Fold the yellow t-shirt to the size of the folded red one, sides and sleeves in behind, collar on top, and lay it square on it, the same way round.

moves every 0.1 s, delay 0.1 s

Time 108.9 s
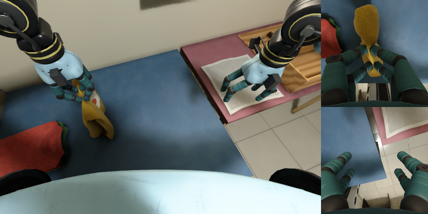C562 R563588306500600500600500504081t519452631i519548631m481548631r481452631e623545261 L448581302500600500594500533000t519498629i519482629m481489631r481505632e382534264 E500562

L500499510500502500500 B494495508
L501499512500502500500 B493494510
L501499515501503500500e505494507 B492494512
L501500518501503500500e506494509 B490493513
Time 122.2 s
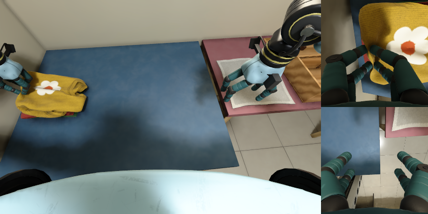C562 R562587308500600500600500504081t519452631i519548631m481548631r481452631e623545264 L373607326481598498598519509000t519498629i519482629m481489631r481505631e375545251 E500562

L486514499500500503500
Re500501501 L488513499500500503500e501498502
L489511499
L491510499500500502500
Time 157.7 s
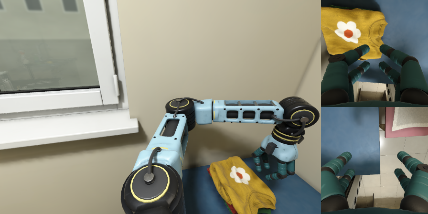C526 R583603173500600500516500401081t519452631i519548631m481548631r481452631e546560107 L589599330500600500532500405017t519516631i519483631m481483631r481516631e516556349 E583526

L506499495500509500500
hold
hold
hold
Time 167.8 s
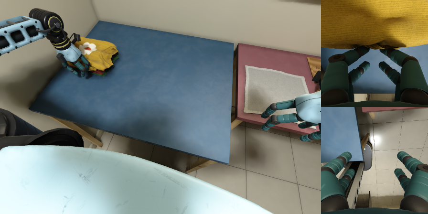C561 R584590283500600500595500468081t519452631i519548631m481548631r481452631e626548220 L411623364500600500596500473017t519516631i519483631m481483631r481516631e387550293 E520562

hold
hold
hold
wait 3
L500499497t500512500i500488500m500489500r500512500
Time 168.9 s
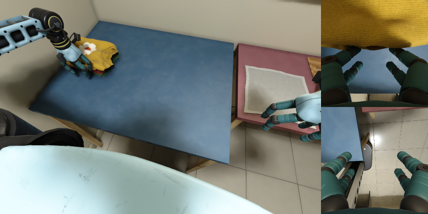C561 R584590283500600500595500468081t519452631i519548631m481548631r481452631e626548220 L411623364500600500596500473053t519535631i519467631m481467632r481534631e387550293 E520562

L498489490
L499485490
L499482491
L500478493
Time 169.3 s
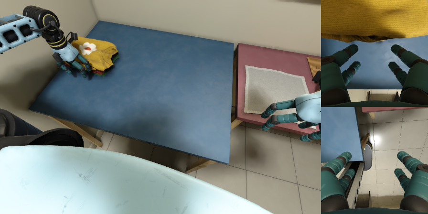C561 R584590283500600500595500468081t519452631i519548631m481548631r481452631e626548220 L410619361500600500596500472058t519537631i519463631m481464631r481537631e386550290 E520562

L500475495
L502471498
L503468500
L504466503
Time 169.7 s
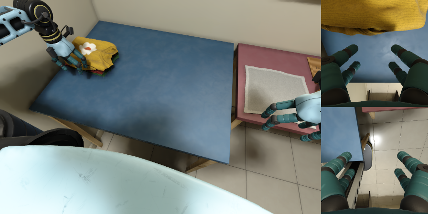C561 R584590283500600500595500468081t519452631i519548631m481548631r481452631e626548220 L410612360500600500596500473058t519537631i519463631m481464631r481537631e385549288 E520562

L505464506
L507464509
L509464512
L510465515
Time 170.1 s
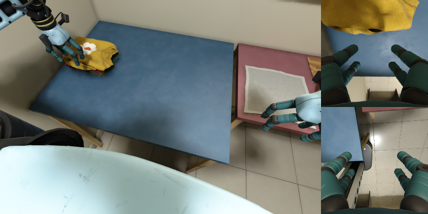C561 R584590283500600500595500468081t519452631i519548631m481548631r481452631e626548220 L412601362500600500596500473058t519537631i519463631m481464631r481537631e385548290 E520562

L511467517
Re501500501 L512469520e515491523
L513472522e517490524
L513475523e519489525
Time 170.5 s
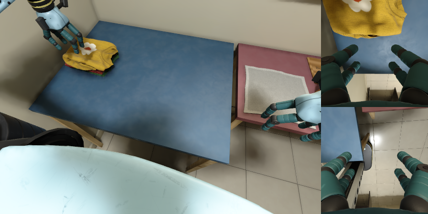C561 R584590283500600500595500468081t519452631i519548631m481548631r481452631e626548220 L415591368500600500596500473058t519537631i519463631m481464631r481537631e389547295 E520562

L513478523
L512481524
L512484523
L512488522
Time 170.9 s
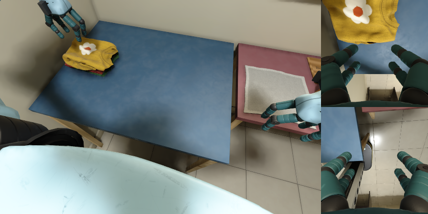C561 R584590283500600500595500468081t519452631i519548631m481548631r481452631e626548220 L419584376500600499596500473058t519537631i519463631m481464631r481537631e395543303 E520562

L511491520
L508494514
hold
hold
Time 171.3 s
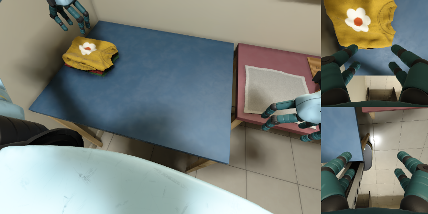C561 R584590283500600500595500468081t519452631i519548631m481548631r481452631e625548220 L422582382500600499596500473058t519537631i519463631m481464631r481537631e401542309 E520562

hold
hold
hold
Rt500488500i500512500m500512500r500488500 L505499495t500512500i500488500m500488500r500512500
Rt500485501i500518500m500518500r500482500 L510498490t500524500i500476500m500476500r500524500
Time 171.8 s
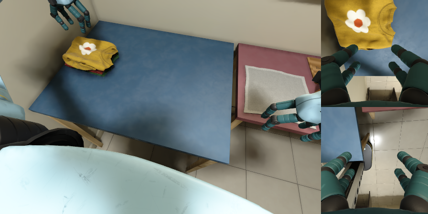C561 R584590283500600500595500468081t519451631i519549631m481549631r481451631e626548220 L422582382500600500596500473058t519537631i519463631m481463631r481537631e401541310 E520562

Rt500485500r500484500 L516498486t500525500i500472500m500472500r500528500
L520497483t500518499
L523497480m500489499
Rt500499500 L525497478
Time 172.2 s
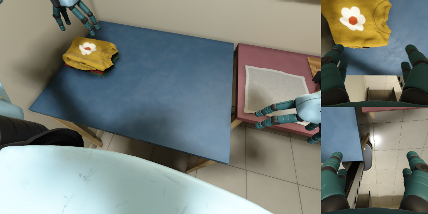C561 R584590283500600500595500468112t519435631i519566631m481566631r481434631e626548220 L427581378500600500596500472112t519564631i519436631m481436632r481564632e400542308 E520562

L527498477
L530497475
L532497474
L533497472
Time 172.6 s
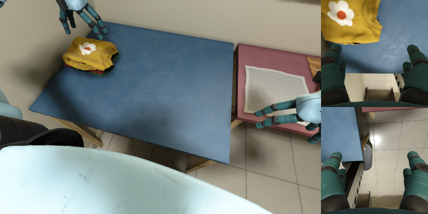C561 R584590283500600500595500468112t519434631i519566631m481566631r481434631e626548220 L435580371500600500596500473112t519566631i519434631m481434631r481567631e398542307 E520562

L534497472
L535497471
L535497471e502495501
Re501499500 L535497470
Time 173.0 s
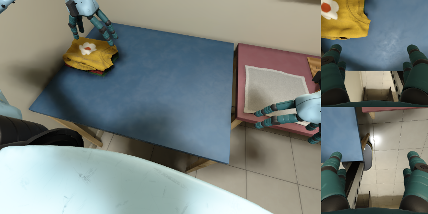C561 R584590283500600500595500468112t519434631i519566631m481566631r481434631e625548220 L444580364500600500596501473112t519566631i519433631m481434631r481567631e397542306 E520562

L535497471
L535497471
L533497472
L532497473
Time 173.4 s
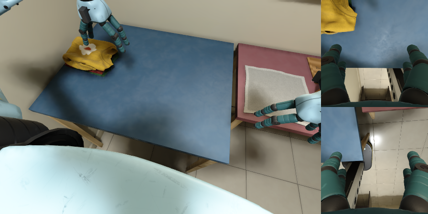C561 R584590283500600500595500468112t519434631i519566631m481566631r481434631e625548220 L457579354499600500596501473112t519566631i519434631m481434631r481567631e398540307 E520562

L530497475
L529498476
L526498478
L524498479
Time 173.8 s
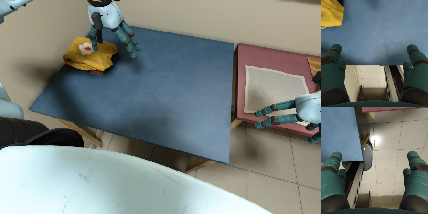C561 R584590283500600500595500468112t519434631i519566631m481566631r481434631e625548220 L466578346500600500596501473112t519566631i519434631m481434631r481567631e401540309 E520562

L521498481
L518498484
L512498489
hold
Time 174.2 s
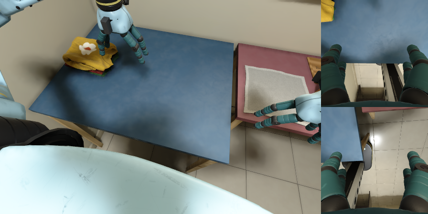C561 R584590283500600500595500468112t519434631i519566631m481566631r481434631e625548220 L472578341500600500596500473112t519566631i519434631m481434631r481567631e403539311 E520562

hold
hold
L500500499
hold
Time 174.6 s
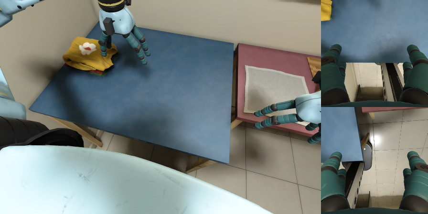C561 R584590283500600500595500468112t519434631i519566631m481566631r481434631e625548220 L474578340500600500596500473112t519566631i519434631m481434631r481567631e404538312 E520562

hold
hold
hold
R500500499 L499500499
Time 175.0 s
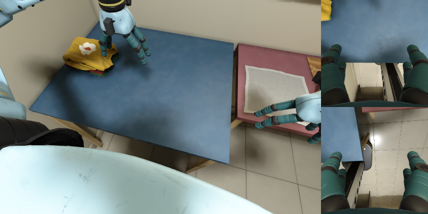C561 R584590283500600500595500468112t519434631i519566631m481566631r481434631e625548220 L474578340500600500596500473112t519566631i519434631m481434631r481567631e404538312 E520562

hold
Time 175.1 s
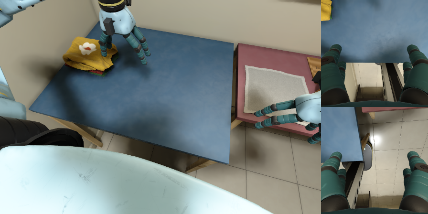C561 R584590283500600500595500468112t519434631i519566631m481566631r481434631e625548220 L474578340500600500596500473112t519566631i519434631m481434631r481567631e404538312 E520562

hold
hold
hold
hold
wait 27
done
